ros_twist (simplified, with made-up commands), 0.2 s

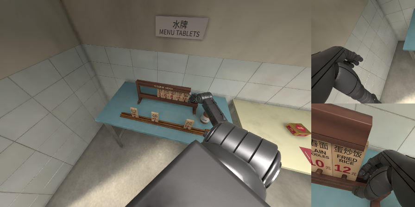R 403 -629 118, 39 17 -91, 40 -92 -1, 24, tips 13 21 105, 17 57 106, 4 57 106, -11 57 102, -24 59 91. L 433 249 591, 0 0 -100, -100 0 0, 81, tips 13 10 103, 18 -89 104, 3 -90 105, -11 -90 102, -24 -88 86. Base. Head -39 47. Camera 113 -50 718, 53 -43 -73, -62 -78 0

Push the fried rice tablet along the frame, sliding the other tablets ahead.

right_twist: {linear: {x: 0.044, y: 0.030, z: -0.005}, angular: {x: 0.08, y: -0.28, z: 0.11}}
right_gripper: {position: 0.024}
right_thumb: {thumb_x: 0.000, thumb_y: 0.000, thumb_z: 0.000}
right_index: {index_x: 0.000, index_y: 0.000, index_z: 0.000}
right_middle: {middle_x: 0.000, middle_y: 0.000, middle_z: 0.000}
right_ring: {ring_x: 0.000, ring_y: 0.000, ring_z: 0.000}
right_little: {little_x: 0.000, little_y: 0.000, little_z: 0.000}
left_twist: {linear: {x: 0.000, y: 0.000, z: 0.000}, angular: {x: 0.00, y: 0.00, z: 0.00}}
left_gripper: {position: 0.081}
left_thumb: {thumb_x: 0.000, thumb_y: 0.000, thumb_z: 0.000}
left_index: {index_x: 0.000, index_y: 0.000, index_z: 0.000}
left_middle: {middle_x: 0.000, middle_y: 0.000, middle_z: 0.000}
left_ring: {ring_x: 0.000, ring_y: 0.000, ring_z: 0.000}
left_little: {little_x: 0.000, little_y: 0.000, little_z: 0.000}
cmd_vel: {linear: {x: 0.000, y: 0.000}, angular: {z: 0.00}}
head: {pan: 0.00, tilt: 0.00}
